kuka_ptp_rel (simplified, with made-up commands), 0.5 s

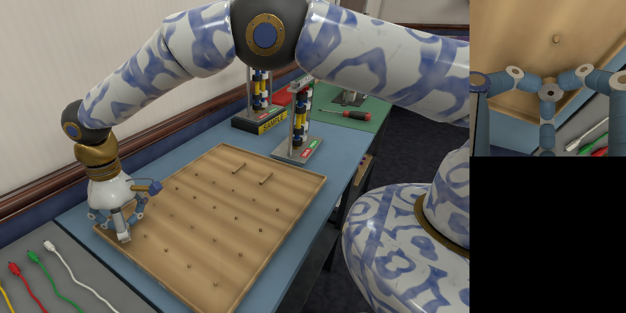R joints -26 65 -4 57 4 59 -67, 621 253 796, 0 0 -100, 1 100 0, 19, tips 0 -15 131, 17 9 132, -16 9 132. Torso joints 515. Base. Camera 184 442 1220, 50 -69 -52, -82 -57 -4

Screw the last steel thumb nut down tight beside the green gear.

PTP_REL {A1 5.79, A2 -14.72, A3 0.11, A4 16.72, A5 -0.46, A6 -2.03, A7 -7.77}
GRIP(4.4)
